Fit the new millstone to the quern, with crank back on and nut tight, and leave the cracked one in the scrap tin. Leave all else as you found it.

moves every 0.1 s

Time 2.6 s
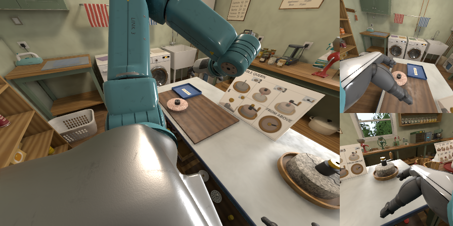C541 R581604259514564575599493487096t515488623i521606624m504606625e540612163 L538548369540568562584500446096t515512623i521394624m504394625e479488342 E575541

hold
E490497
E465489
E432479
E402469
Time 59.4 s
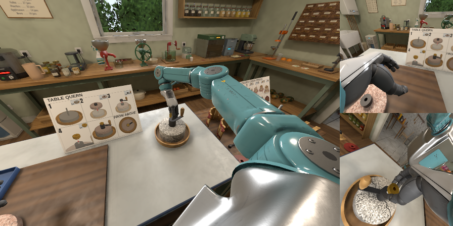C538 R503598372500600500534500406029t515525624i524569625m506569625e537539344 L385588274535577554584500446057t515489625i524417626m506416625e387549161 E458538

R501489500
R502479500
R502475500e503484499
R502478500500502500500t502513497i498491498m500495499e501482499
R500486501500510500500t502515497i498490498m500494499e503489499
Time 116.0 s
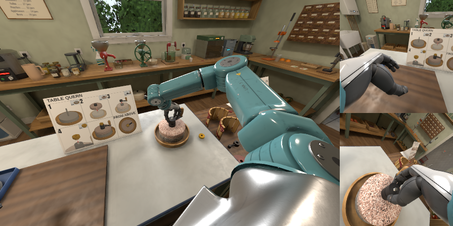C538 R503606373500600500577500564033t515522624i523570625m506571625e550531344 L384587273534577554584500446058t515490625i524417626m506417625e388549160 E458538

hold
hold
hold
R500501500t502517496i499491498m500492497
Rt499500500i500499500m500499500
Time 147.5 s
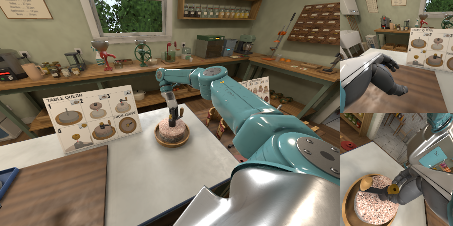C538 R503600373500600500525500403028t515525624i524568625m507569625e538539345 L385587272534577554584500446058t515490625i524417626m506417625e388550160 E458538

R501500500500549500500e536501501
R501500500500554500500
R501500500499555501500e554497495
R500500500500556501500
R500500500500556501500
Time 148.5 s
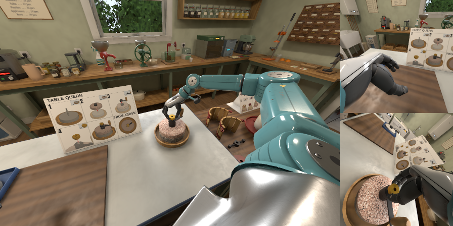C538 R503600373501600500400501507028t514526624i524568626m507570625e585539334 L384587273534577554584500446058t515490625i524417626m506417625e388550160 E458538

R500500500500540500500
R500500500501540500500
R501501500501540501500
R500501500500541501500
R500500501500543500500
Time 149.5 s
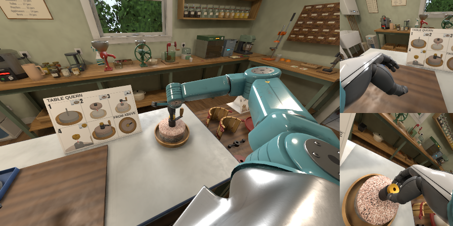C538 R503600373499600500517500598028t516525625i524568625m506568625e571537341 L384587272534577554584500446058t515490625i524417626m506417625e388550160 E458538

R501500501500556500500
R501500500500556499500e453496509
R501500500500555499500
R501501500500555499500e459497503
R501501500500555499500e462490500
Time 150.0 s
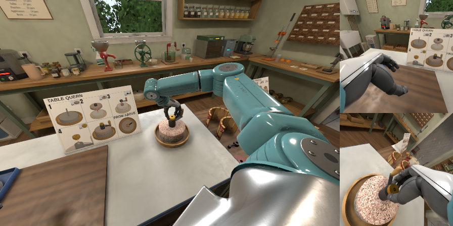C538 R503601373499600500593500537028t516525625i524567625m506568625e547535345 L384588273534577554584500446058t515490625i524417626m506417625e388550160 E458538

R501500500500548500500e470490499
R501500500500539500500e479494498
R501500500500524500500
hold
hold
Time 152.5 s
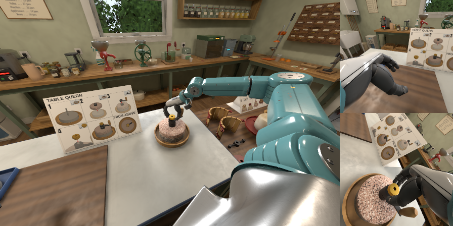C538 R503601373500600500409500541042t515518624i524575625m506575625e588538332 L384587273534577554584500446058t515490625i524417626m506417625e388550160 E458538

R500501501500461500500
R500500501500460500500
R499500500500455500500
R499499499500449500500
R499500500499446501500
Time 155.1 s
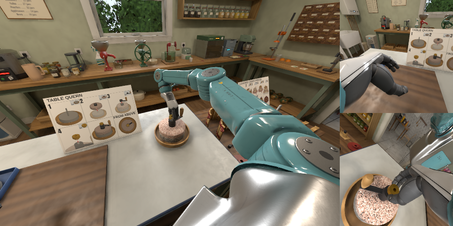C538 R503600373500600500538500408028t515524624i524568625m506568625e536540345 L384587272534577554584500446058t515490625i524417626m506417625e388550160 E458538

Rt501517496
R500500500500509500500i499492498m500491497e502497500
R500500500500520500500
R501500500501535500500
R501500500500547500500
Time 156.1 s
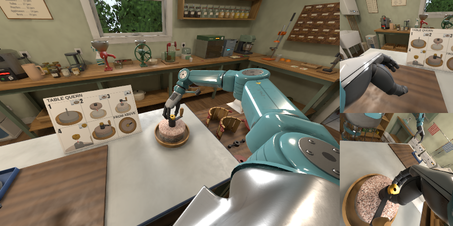C538 R503601373501600500416501445028t515525624i524568625m506568625e568539342 L384587272535577554584500446058t515490625i524417626m506417625e388550160 E458538

R501500501500555501500
R501500500500551501500
R501500500500545501500
R501500500500541500500
R501500500500540500500
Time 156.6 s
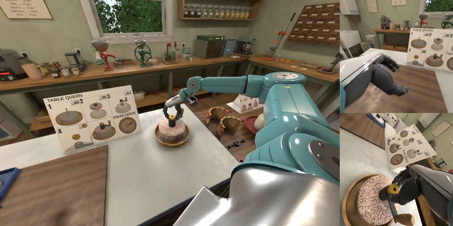C538 R503601373501600499404501527028t516525624i524568625m506568625e586539333 L384587273534577554584500446058t515490625i524417626m506417625e388550160 E458538

R501500500501539500500
R501500500501539500500
R501500500500540500500
R501500500501542500500
R501500500501546500500
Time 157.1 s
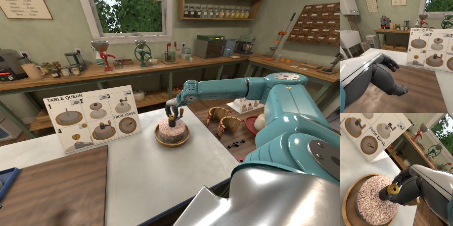C538 R503601373500600499447500585028t516526624i524568625m506568625e587540333 L384587273534577554584500446058t515490625i524417626m506417625e388550160 E458538

R501500500501551500500e470491518
R501500501500555499500
R501500501500556499500
R501500501500556499500
R501500500501555499500e450495514
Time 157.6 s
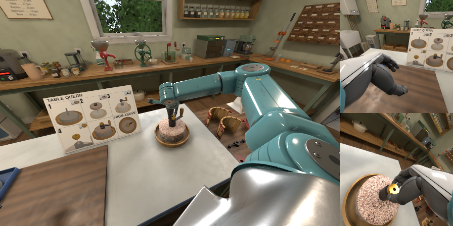C538 R503601373499600499543501590028t517525624i524568625m506568625e566536342 L385587272534577554584500446058t515490625i524417626m506417625e388550160 E458538

R501500500501555499500
R501500500500555499500
R501500500499555499500e460497503
R501501500500555499500e461489500
R501500500501549499500e467490499
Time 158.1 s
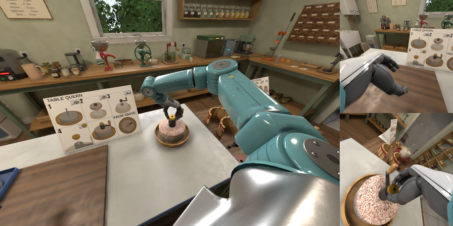C538 R503601373500600500599500512028t517525625i524567625m506567625e543534345 L384587273534577554584500446058t515490625i524417626m506417625e388550160 E458538

R501500500500541500500e478494498
R501500500500527500500
hold
R501500500500502500500
hold
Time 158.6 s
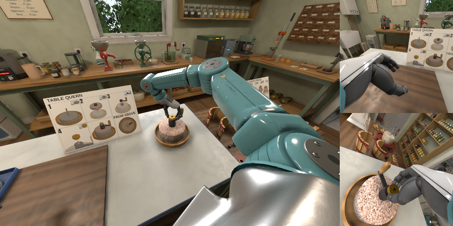C538 R503601373500600500598500479028t516525625i524567625m506567625e537533344 L384587272534577554584500446058t515490625i524417626m506417625e388550160 E458538

Rt500516496m500493498
Rt500508498i499496499m500497499
R501500500500498500500t501500500i500501500m500500499
R501500500500492500500t500499500m500501500
R500500500500482500500t500499500i500502500m500502500
R500500500500469500500t500499500i500502500m500502500e511491500
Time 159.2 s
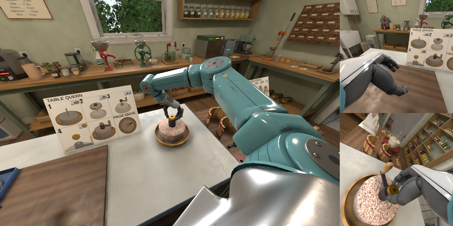C538 R503601373500600500600500498032t517522625i524569625m506569625e538532344 L384587272534577554584500446058t515490625i524417626m506417625e388550160 E458538

R500500500501457500500t500498500i500504500m500503500
R500500500500450500500t499495499i500505500m500505500
R500500500500448500500m500505500e532491497
R500500500500448501500t499498500i500503500
R500500499500448501500t499500500e545505495
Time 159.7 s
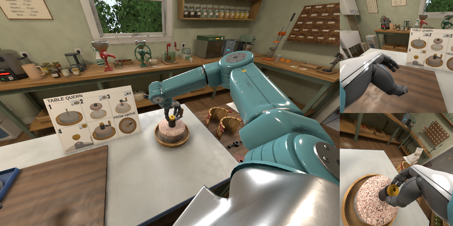C538 R503601373500600500562500578043t516517624i524575625m506575625e552528344 L384588273534577554584500446058t515490625i524417626m506417625e388550160 E458538

R500501499500448500500e552516493
R500500500500448500500
R501499501500448500500t500501500
R501499500500448500500
R500500500500449501500
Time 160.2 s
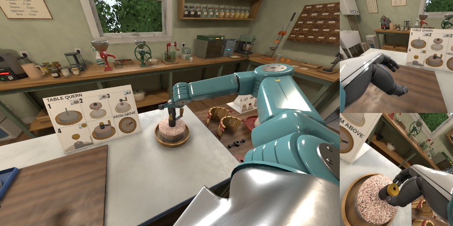C538 R503600372501600500471500596042t515518624i524575625m506575625e579535337 L385587272534577554584500446058t515490625i524417626m506417625e388549160 E458538

R500500501499450501500
R501500502499454500500
R501500502500458501500
R500500501500461501500e504500498
R500500501500463501500
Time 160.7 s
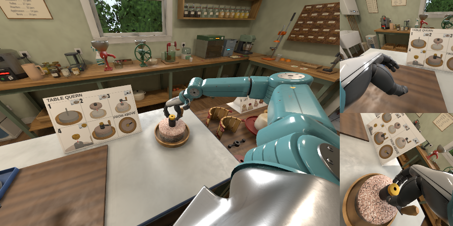C538 R503601373500600500411500546042t515518624i524575625m506575625e589539332 L384587272534577554584500446058t515490625i524417626m506417625e388550160 E458538

R500499501500463500500
R500500501500462500500
R500500501500459500500
R500500500500455500500
R499500499500451500500
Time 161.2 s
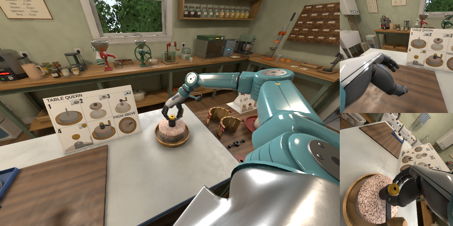C538 R503601373500600500404501473042t515518624i524575625m506575625e580538337 L384587272534577554584500446058t515490625i524417626m506417625e388550160 E458538

R499500499500448500500
R499500500500447500500
R499500500500447500500
R499500500500447499500
R500501500500447499500e445502506
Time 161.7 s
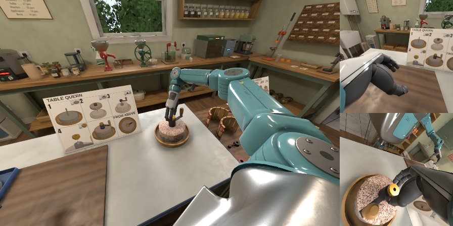C538 R503601373499600500458500409042t515518624i524575625m506575625e554540345 L384587272534577554584500446058t515490625i524417626m506417625e388550160 E458538

R500501500500447499500
R500499500501447499500e457496499
R501499500501453499500
R501499500501461499500
R501501501501474498500
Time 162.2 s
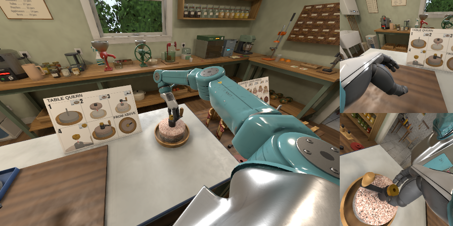C538 R503601373499600499547500412042t515518624i524575625m506575625e535539345 L384587273534577554584500446058t515490625i524417626m506417625e388550160 E458538

R500500501501488499500
hold
hold
hold
Rt500504500i500496500m500496500
hold
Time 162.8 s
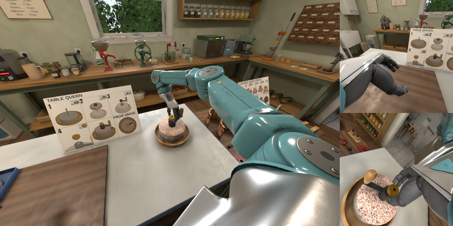C538 R503601373500600500552500415040t515519624i524574625m506574625e535539344 L384587273534577554584500446058t515490625i524417626m506417625e388550160 E458538

Rt500504500i500496500m500496500
Rt500504500i500496500m500496500
Rt500499500i500496500m500496500
Ri500496500m500496500
Ri500496500m501501500
Rt500505500i499499500m500499500
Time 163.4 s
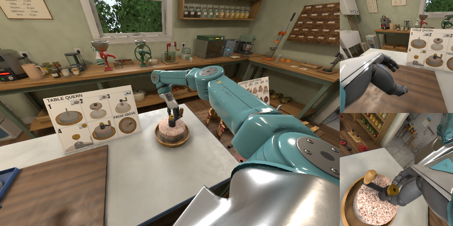C538 R503601373500600500552500415033t515521624i524567625m506569625e535539344 L384587273534577554584500446058t515490625i524417626m506417625e388550160 E458538

Rt500512498i499497499m500496499
Rt501516497i499494498m500493498
R500500500500507500500t501514497
R500500500500517500500t501514497i499492498m500492498
R500500500500531500500e512501501
R500500500500545500500
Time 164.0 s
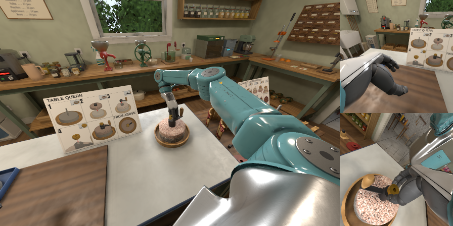C538 R503601373500600500537500407029t515524624i524567625m507568625e537540345 L384587272534577554584500446058t515490625i524417626m506417625e388550160 E458538

R500500500500552500500t501515496m499492497
R500501500500554500500t502517496i499492498e547499499
R500500501500555500500m499491497
R500500501500555501500t502516496e557494490
R501500501500555501500m500491497
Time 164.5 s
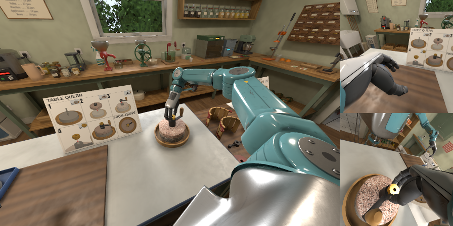C538 R503601373501600500437501422028t515524624i524567625m506568625e561539344 L385587272534577554584500446058t515490625i524417626m506417625e388550160 E458538

R501500501500555501500
R501500501500553501500
R501501501501551500500
R502501501501548500500
R502501500500543501500
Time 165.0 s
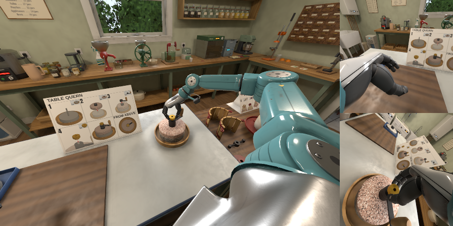C538 R503601373501600500400501506028t515525624i524567625m506568625e584539335 L384587273535577554584500446058t515490625i524417626m506417625e388550160 E458538

R502501500500540501500
R501501500500539500500
R501501500501539500500
R501501500501539500500
R502500500501543499500
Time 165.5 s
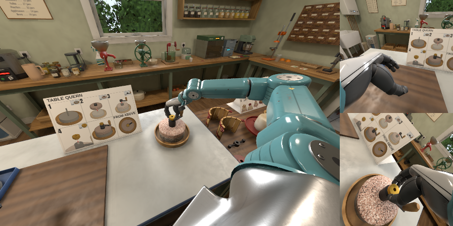C538 R503601373500600499429500570028t515525624i524567625m506568625e588540332 L384587272534577554584500446058t515490625i524417626m506417625e388550160 E458538

R501500500500548499500
R501501500500552500500
R501500500501554500500
R501500500501550499500
R501500500500541499500
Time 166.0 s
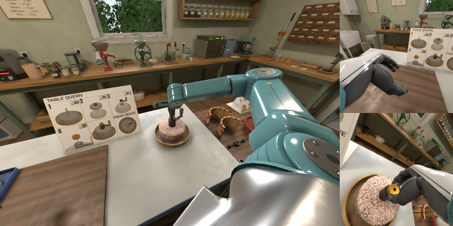C538 R503601373499600500512500599028t516524624i524567625m506568625e572538340 L384587272534577554584500446058t515490625i524417626m506417625e388550160 E458538

R501500500500527499500
R501500500500512499500
hold
hold
R501500500500506500500t501520495i498490497m499489496e495496501
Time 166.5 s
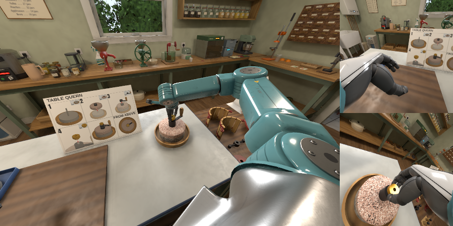C538 R503601373500600500536500593028t516524624i524567625m506568625e566538342 L385587272534577554584500446058t515490625i524417626m506417625e388550160 E458538

R501500500500512500500t502530489i497484495m499484493
R501500499500515500500t503533488i497483495m499483493
R501500499500515500500t503534488i498483495m500483493
R501500499500515500500
R501500499500515500500t503534487
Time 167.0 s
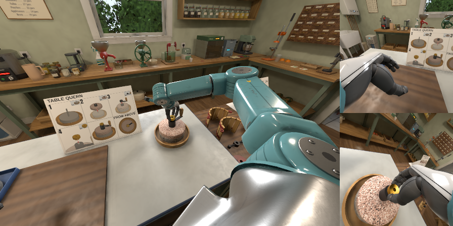C538 R503602373499600500558500581027t515525624i525566625m507568625e559538344 L384588273534577554584500446058t515490625i524417626m506417625e388550160 E458538

R501500499500515499500
R501500499499515499500
R501500499499516500500
R501500499500516500500e488499502
R502500499500515500500t507534487m498481492
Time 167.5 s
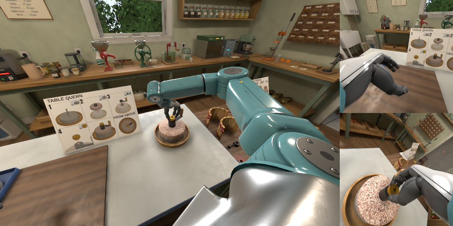C538 R503601373500600500579500562027t512525624i525565625m508568625e552539345 L384588273534577554584500446058t515490625i524417626m506417625e388550160 E458538

R501500499500515500500
R502500499500512500500t510534487
R502500498499508500500e495496500
R502500498499506500500
R501500499500505500500t512534487
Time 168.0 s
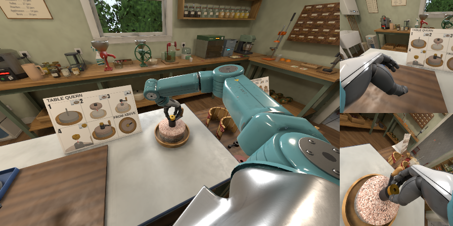C538 R503601373500600500589500546026t510525624i526565625m507568625e549538345 L384587272534577554584500446058t515490625i524417626m506417625e388550159 E458538

R501500499500505500500
R501500499500506500500e496496500
R501500499499506500500t514534487
R500500500500498500500e502502500
hold
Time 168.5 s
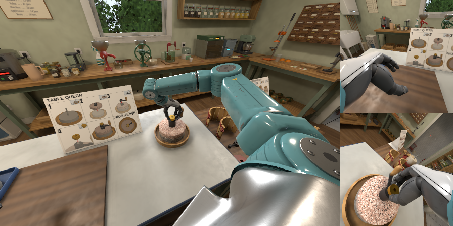C538 R503601373500600500591500542026t512525624i526565625m507568625e548537345 L385587272534577554584500446058t515490625i524417626m506417625e388550160 E458538

hold
R500500500t513534486i495484494
hold
Rt509523493i497489497m499488495
Rt501506499i500497499m500497499
R500501499t499499500i501500500m500501500
Rt499499500i501501500
R500500499t500499500i500502500m500501500e498497500
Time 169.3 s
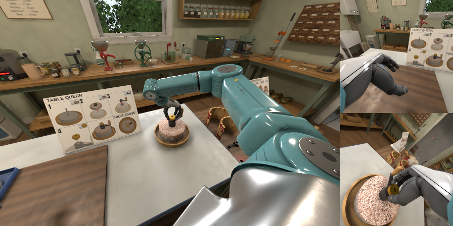C538 R503601373500600501590500543030t513523624i526567625m506569625e548538345 L384587272534577554584500446058t515490625i524417626m506417625e388550160 E458538

Rt500498500i500502500m500502500e497494500
R500496500t501494500i499507500m500507500
R500488500t502490500i500513500m500511500e502491499
R500479500t502488500i499515500m500514500e502482498
R501471500i499510500m500508500e501475497
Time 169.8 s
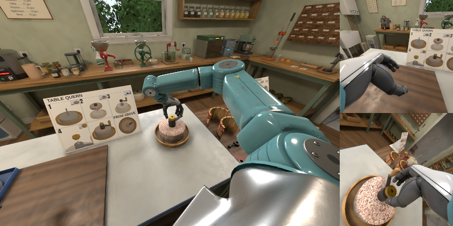C538 R503597373500600501590500543052t514513624i525580626m506581626e548533345 L384587273534577554584500446058t515490625i524417626m506417625e388550160 E458538

R502466500501500500500e503475495
R507467499504500501500i499501500e512478495
R513474497507500503500
R519483496510501504500
R524490495512501505500
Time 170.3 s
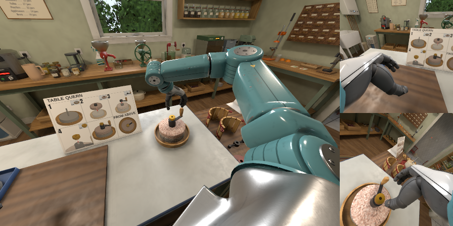C538 R508582372496599511590500543061t515509624i524585625m506584626e556524343 L384588273534577554584500446058t515490625i524417626m506417625e388550160 E458538

R527493494514500505500t500501500
R529494494515500505500
R529494494516500506500
R528494494515500506500
R527494494514500505500
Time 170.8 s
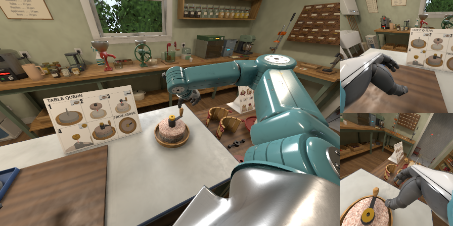C538 R522578370485592537590498543060t515509624i524585625m506584626e577529337 L384588273534577554584500446058t515490625i524417626m506417625e388550160 E458538

R524496495513500504500
R520496496512501504500
R518497497510501504500
R515497497508500503500
R511498498506500502500
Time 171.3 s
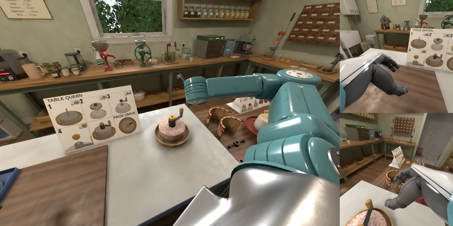C538 R533576369478581555591497542060t515509624i524585625m506584626e591537330 L384588273534577554584500446058t515490625i524417626m506417625e388550160 E458538

R505499499
hold
hold
hold
hold
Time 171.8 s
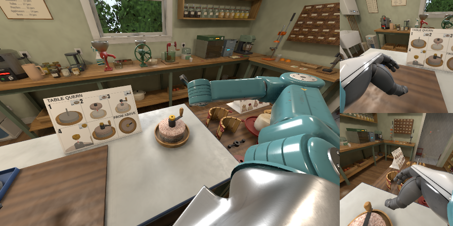C538 R534575369478579557591496541060t515509624i524585625m506584626e592538329 L384588273534577554584500446058t515490625i524417626m506417625e388550160 E458538

hold
hold
hold
hold
hold
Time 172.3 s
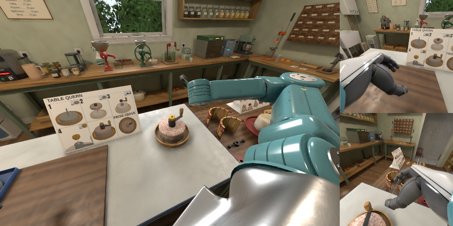C538 R534575369478579557591496541060t515509624i524585625m506584626e592538329 L384588273534577554584500446058t515490625i524417626m506417625e388550160 E458538

done
